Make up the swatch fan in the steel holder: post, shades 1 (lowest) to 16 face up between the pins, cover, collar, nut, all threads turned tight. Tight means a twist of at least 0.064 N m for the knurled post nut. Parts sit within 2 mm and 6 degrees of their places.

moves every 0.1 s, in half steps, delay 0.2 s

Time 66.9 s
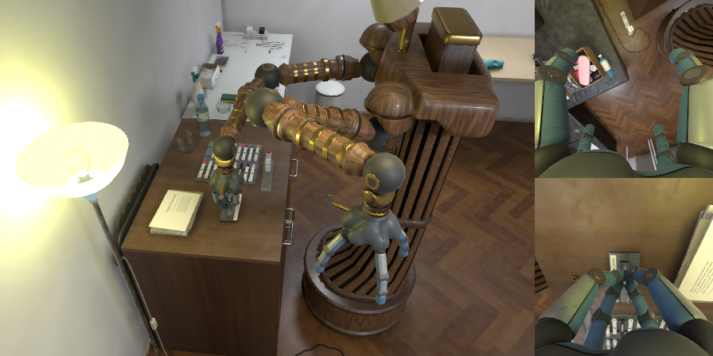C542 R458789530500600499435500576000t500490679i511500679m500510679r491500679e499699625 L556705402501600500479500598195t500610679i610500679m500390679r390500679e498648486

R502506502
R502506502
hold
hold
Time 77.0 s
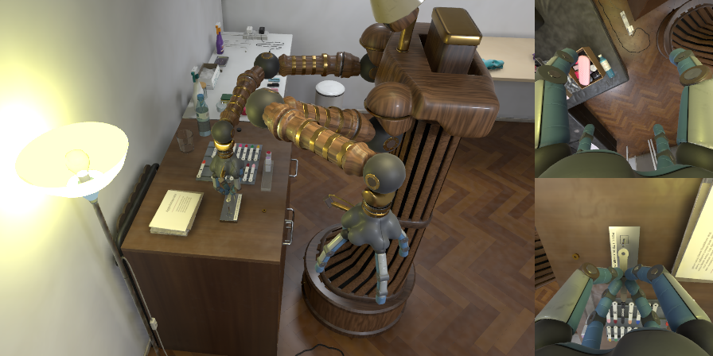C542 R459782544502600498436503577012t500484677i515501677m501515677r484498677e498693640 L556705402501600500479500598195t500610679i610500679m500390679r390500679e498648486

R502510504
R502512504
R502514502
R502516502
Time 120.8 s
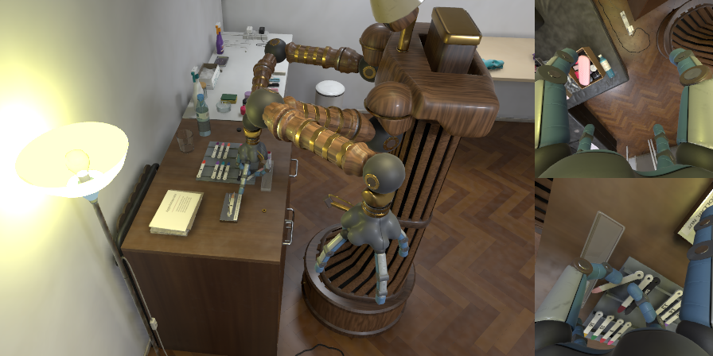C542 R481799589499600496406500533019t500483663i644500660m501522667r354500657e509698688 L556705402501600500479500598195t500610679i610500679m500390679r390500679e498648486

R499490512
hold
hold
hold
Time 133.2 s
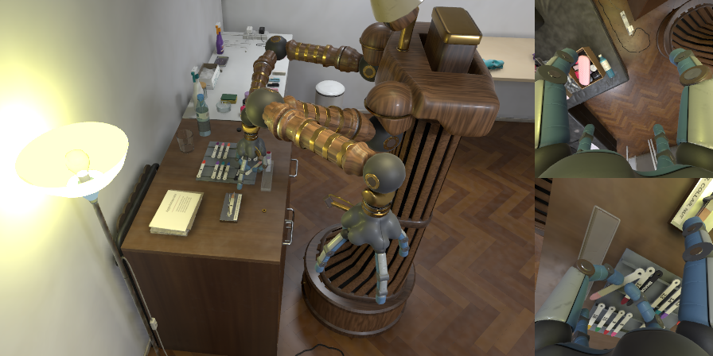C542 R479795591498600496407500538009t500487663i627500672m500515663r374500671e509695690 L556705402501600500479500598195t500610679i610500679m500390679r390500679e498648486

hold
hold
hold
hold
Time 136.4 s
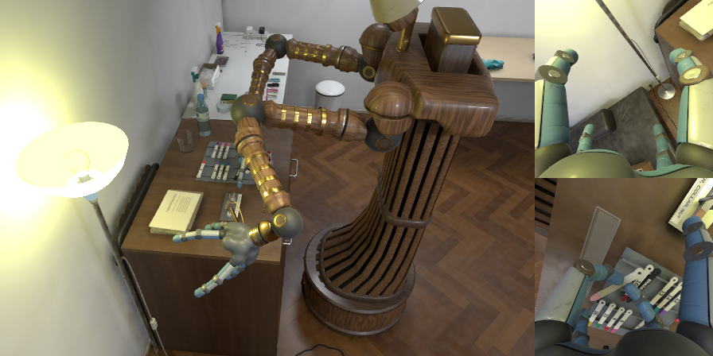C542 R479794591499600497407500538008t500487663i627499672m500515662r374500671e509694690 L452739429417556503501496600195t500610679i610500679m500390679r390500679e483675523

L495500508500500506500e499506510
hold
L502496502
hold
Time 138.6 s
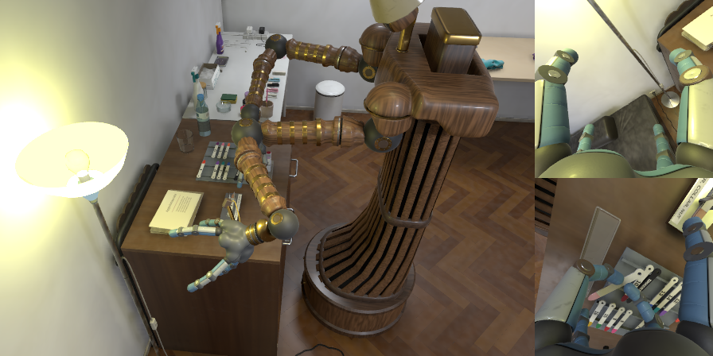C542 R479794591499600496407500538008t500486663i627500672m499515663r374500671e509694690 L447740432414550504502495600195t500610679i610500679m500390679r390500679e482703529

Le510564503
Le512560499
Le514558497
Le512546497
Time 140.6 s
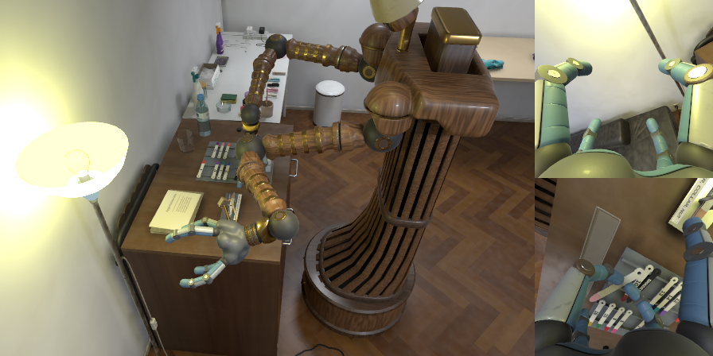C542 R479794591499600496407500538008t500487663i627500672m500515663r374500671e509694690 L442726421406531489486494599152t500589679i583500679m500417679r418500679e484717528

L502496502t500491500i488500500m500512500r512500500e504524506
Lt500491500i488500500m500512500r512500500e512554501
Lt500491500i488500500m500512500r512500500e518570497
Lt500491500i488500500m500512500r512500500e523578490
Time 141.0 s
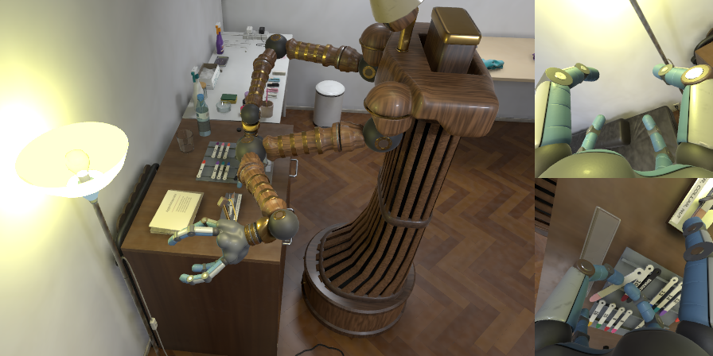C542 R479794591499600496407500538008t500487663i627500672m500515663r374500671e509694690 L442726421406532488486495599123t500576679i566500679m500434679r433500679e485723528

L502498502500500502500t500489500i488500500m500512500r512500500e525576490
Lt500488500i487500500m500513500r513500500e527572488
Lt500488500i487500500m500513500r513500500e529570486
L504498502t500487500i487500500m500513500r513500500e533568483
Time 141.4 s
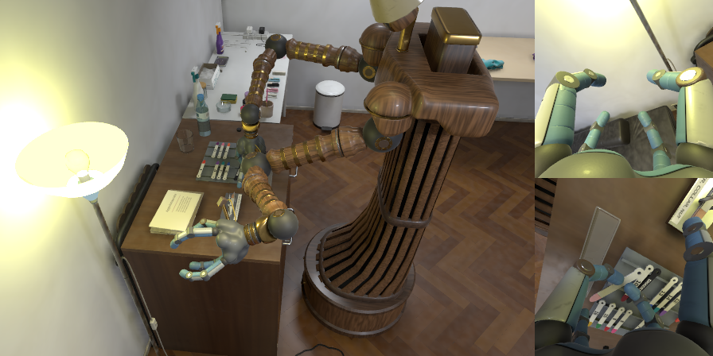C542 R479794591499600496407500538008t500487663i627500672m500515663r374500671e509694690 L442726421406532488486494599099t500565679i554500679m500446679r446500679e489735526

Lt500487500i487500500m500513500r513500500e533564483
Lt500487500i487500500m500513500r513500500e534562479
Lt500487499i494500499m500506499r506500499e538562477
Lt500487499i494500499m500506499r506500499e540560475
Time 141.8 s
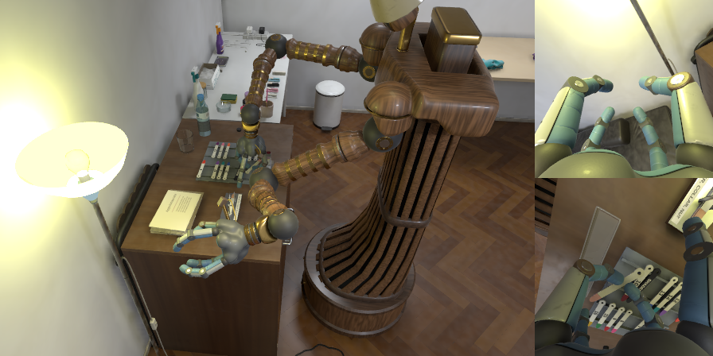C542 R479794591499600496407500538008t500487663i627500672m500515663r374500671e509694690 L442726421406532488486494599066t500548679i538500679m500462679r462500679e495749521

Lt500491500i498500500m500502500r502500500e540556475
Lt500496498i489500496m500511496r511500496e540552473
Lt500500501i499500500m500501500r501500500e542548471
Lt500498500i499500500m500501500r501500500e542546471
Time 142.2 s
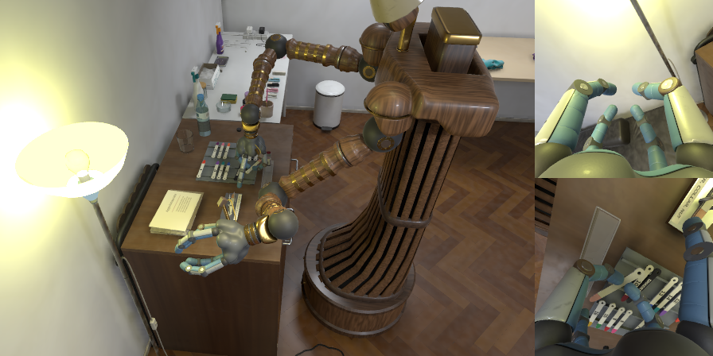C542 R479794591499600496407500538008t500487663i627500672m500515663r374500671e509694690 L442726421406532488486494599045t500533679i531500679m500469679r469500679e504761515

Lt500488495i486500493m500514493r514500493e542542471
Lt500499500i502500501m500498501r499500501e544540468
Lt500499500i499500500m500501500r501500500e544536468
Lt500493497i490500495m500510495r510500495e542534469
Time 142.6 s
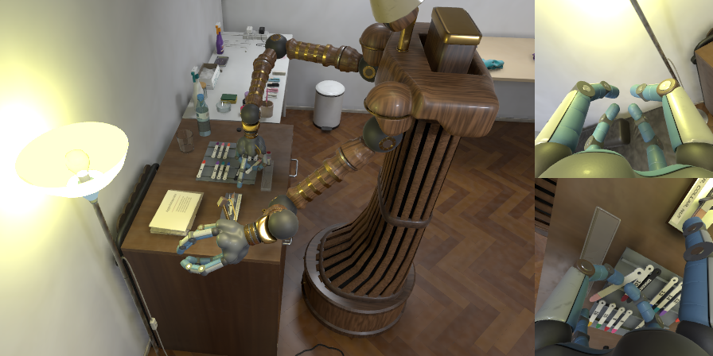C542 R479794591499600496407500538008t500487663i627500672m500515663r374500671e509694690 L442726421406532488486494599028t500526676i521500675m500479675r479500675e515773506

Lt500502501i504500502m500496502r496500502e542530469
Lt500503503i508500504m500492504r492500504e542528469
Li511500505m500489505r489500505e540524469
Lt500501501e538522471
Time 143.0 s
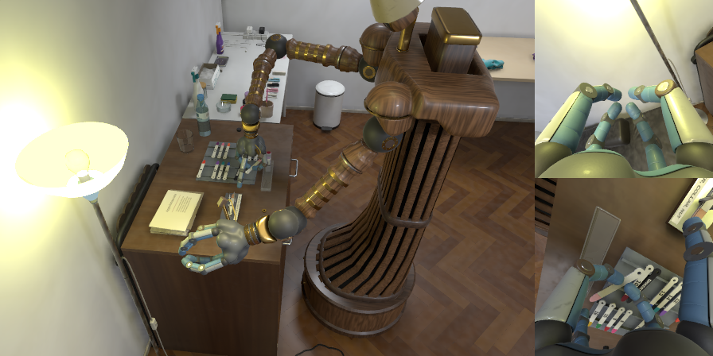C542 R479794591499600496407500538008t500487663i627500672m500515663r374500671e509694690 L442726421406531488486494599029t500527677i522500676m500478676r478500676e522778500

Le538518471
Le538516471
Le536516471
Le534514471
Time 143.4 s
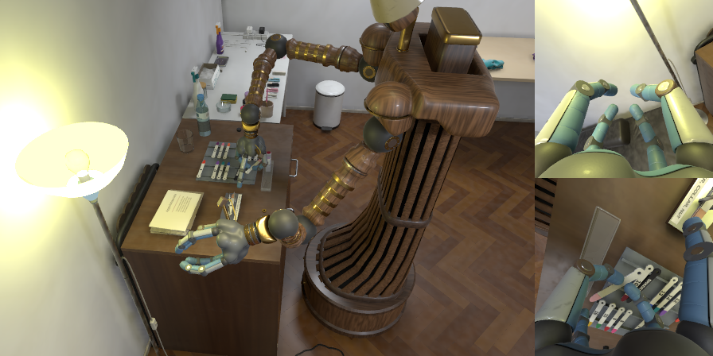C542 R479794591499600496407500538008t500487663i627500672m500515663r374500671e509694690 L442726421406531488486494599039t500529679i529500679m500471679r471500679e530783493

Le534512471
Le527508480
hold
hold
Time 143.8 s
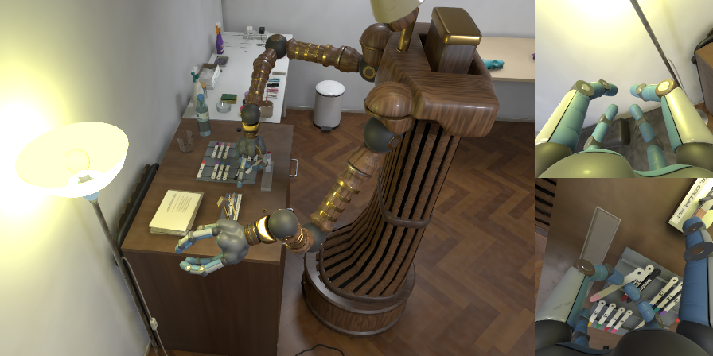C542 R479794591499600496407500538008t500487663i627500672m500515663r374500671e509694690 L442726420406531488486494599039t500529679i529500679m500471679r471500679e539786485

hold
L502498502
hold
R502490500 L507498510500502502500
R502468500 L512500525498508504500
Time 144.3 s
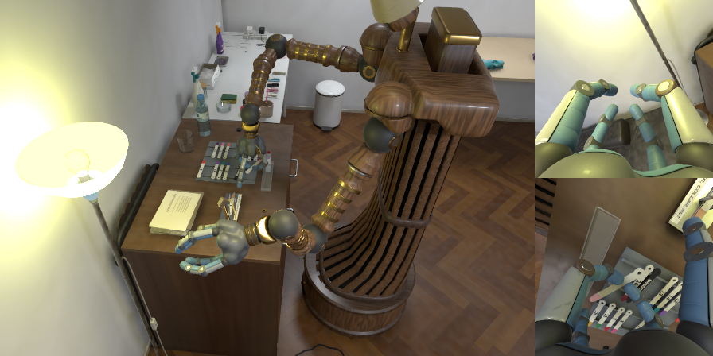C542 R479794591499600496407500538008t500487663i627500672m500515663r374500671e509694690 L442726421406531488486494599039t500529679i529500679m500471679r471500679e539786485

R502444502 L520504545497516508500
R502428504e504460506 L527506566497526512500
R502432502498500498500e507462510 L532510580497532514500
R502454502492498495500 L533510584497536512500
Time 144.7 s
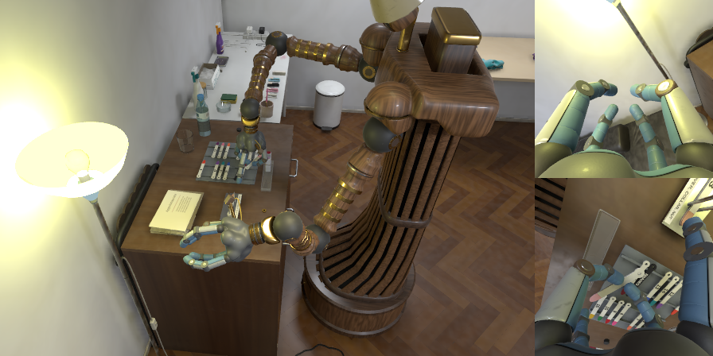C542 R479785591498600496407500538008t500487663i627500672m500515663r374500671e510691690 L444727428404527496495495600039t500529679i529500679m500471679r471500679e542789487

R500470504485496489500 L531510586499536510500
R498470506477496484500 L531508586501538510500
R500466506470498480500 L531510586503538508500
R498464506469498482500 L533510584504538504500
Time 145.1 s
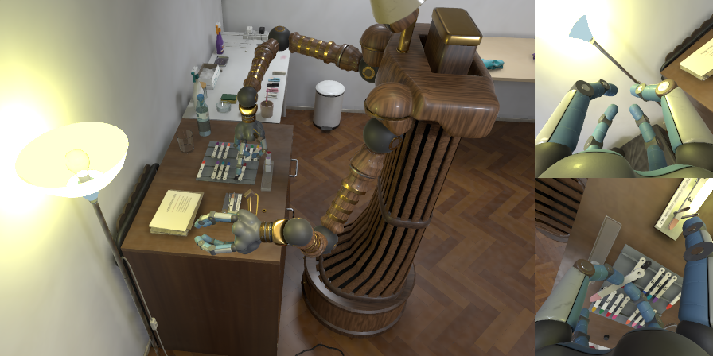C542 R479775591504599488407508535008t500487663i627500672m500515663r374500671e512687695 L451729447404518520520497598039t500529679i529500679m500470679r471500679e550795491

R500464504467498485500 L533510584504540502500
R502464504465498487500 L531508584506540500500
R504466506463498489500e535560541 L531508584506538498500
R505466508463500491500e537556539 L531510586508538493500
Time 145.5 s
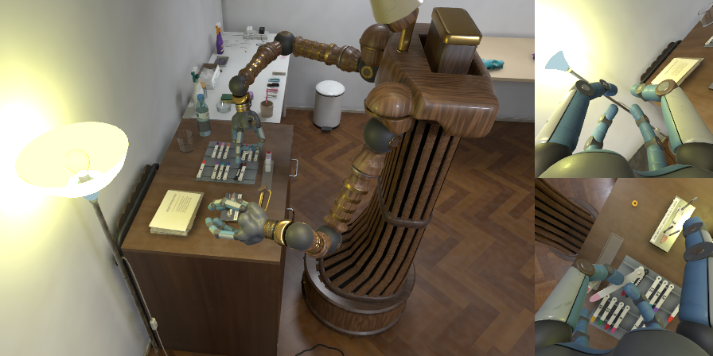C542 R479767591517592465409528529008t500487663i627500672m500515663r374500671e519697705 L458732466413515547546496588039t500529679i529500679m500470679r471500679e555797494

R507466508463502495500 L531510586507538491500
R506466506464504497500 L529510586507536489500
R508466505464504499500 L529508586509534487500
R511466507464504501500 L529508586509534485500
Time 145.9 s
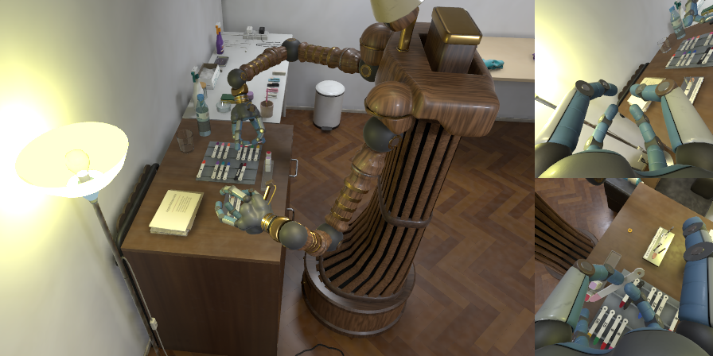C542 R480759592521578441410539520008t500487663i627500672m500515663r374500671e527710715 L465734485429515569568488573039t500529679i529500679m500470679r471500679e556798496

R515466507464506501500 L529508586509534483500
R515468507462506503500 L531510586510532479500
R517468507464508507500e559578515 L531510586510530477500
R519468507464510507500e563574513 L529508586510528477500
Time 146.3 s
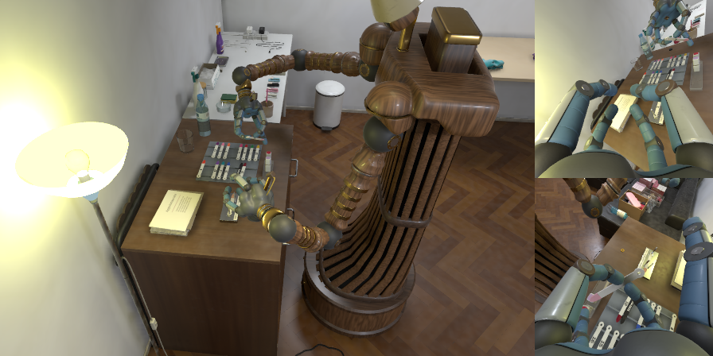C542 R482750592516556419410543511008t500487663i627500672m500515663r374500671e542730722 L473737507452517586582472550039t500529679i530500679m500470679r471500679e556798500

R519468507465510509500 L529508584510526477500
R521470506467510511500 L529510584510526475500
R523472506467512511500 L529512584510524473500
R523472506469514512500 L529510584510522473500
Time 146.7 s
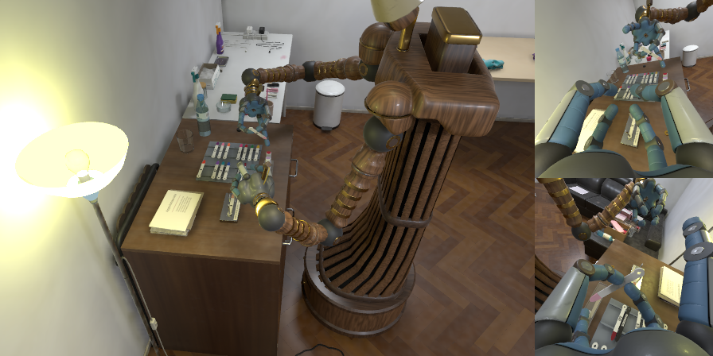C542 R485743593508537407408539508008t500487663i627500672m500515663r374500671e553743724 L479739523471517594583456534039t500529679i530500679m500470679r471500679e557799503

R525472506469514514500 L529508586510520471500
R527472506469514514500e576582472 L527508586508520469500
R525476506473514512500 L523506586508518469500
R518482505479512510500 L521504587510516469500
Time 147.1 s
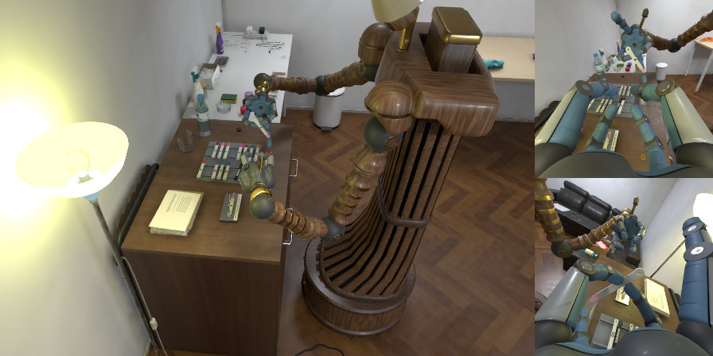C542 R490736595493511401405530510008t500487663i627500672m500515663r374500671e574766720 L487741545493514599574434515039t500529679i530500679m500470679r471500679e560801510

R512486503487508507500 L521504587510516469500
R508494499494504504500 L519502587510514469500
R504498498 L515502589507512467500
L515502589507510467500
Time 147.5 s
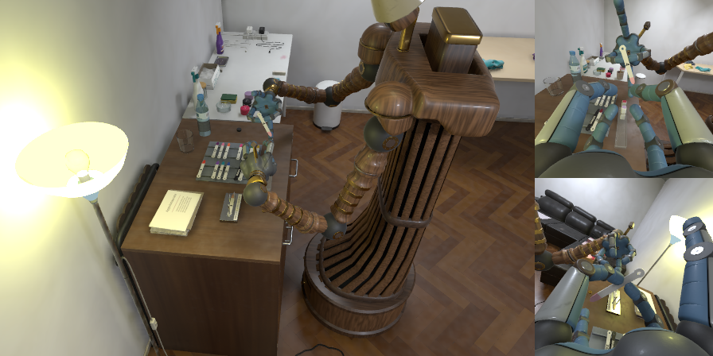C542 R492732595486500401404526514008t500487663i627500672m500515663r374500671e584775715 L492742565508508599557418502039t500529679i530500679m500470679r471500679e564803515

L514500581508508469500
L513498563506506477500
L509498539503504486500
L505500516501502492500
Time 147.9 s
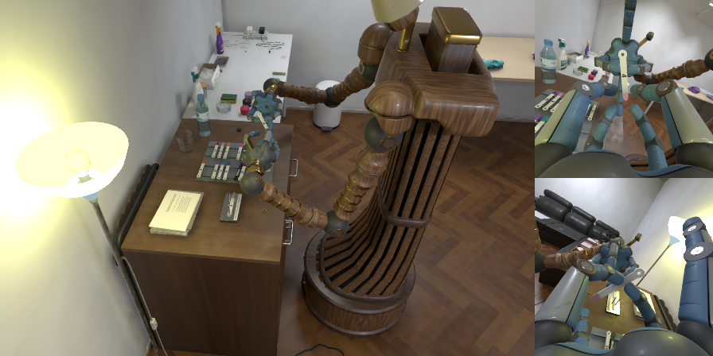C542 R492732596486500401404526514008t500487663i627500672m500515663r374500671e583775715 L494742582515501599538408495039t500529679i530500679m500470679r471500679e566804519

hold
hold
hold
hold
